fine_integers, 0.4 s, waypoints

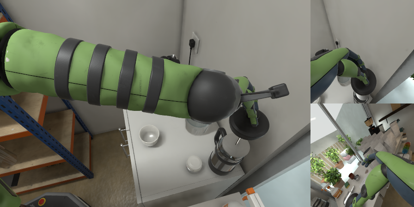R 477 -20 416, 34 82 -45, 93 -37 2, 118, tips 15 -28 141, 23 110 144, 6 110 144. L 678 763 381, 53 21 -82, 34 -94 -2, 26, tips 15 -24 148, 24 -65 144, 6 -65 144. Camera 612 435 752, -35 51 -79, 85 52 -4
47714,-1973,41637,-18786,-12901,-11716,11810,1507,-2774,14082,2316,11015,14384,617,11043,14376,67835,76328,38089,-28463,-4927,-8914,2598,1510,-2427,14750,2374,-6502,14402,621,-6549,14364

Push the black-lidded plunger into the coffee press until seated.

47713,-1966,41631,-18775,-12896,-11734,11810,1507,-2774,14083,2316,11015,14384,617,11042,14376,67650,76066,37277,-28458,-4924,-8914,1118,1981,-5934,14338,2059,-4206,13496,571,-5374,13908
